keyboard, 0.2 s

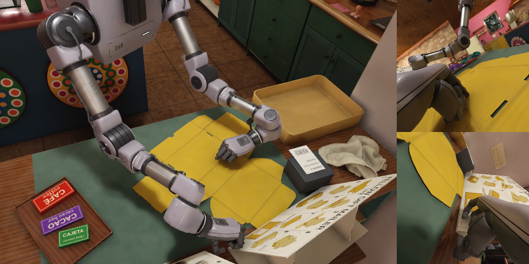R 145 875 371, 33 86 -38, 90 -17 41, 24, tips 15 19 109, 23 72 109, 5 44 74, -11 40 66, -27 37 59. L 123 877 714, -52 84 -15, 74 53 43, 0, tips 21 -44 80, 21 -50 125, 5 -44 74, -11 -40 66, -27 -38 60. Base. Camera 888, 4 72 69, 100 -5 0

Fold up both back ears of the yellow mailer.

L> index 0 1 -1
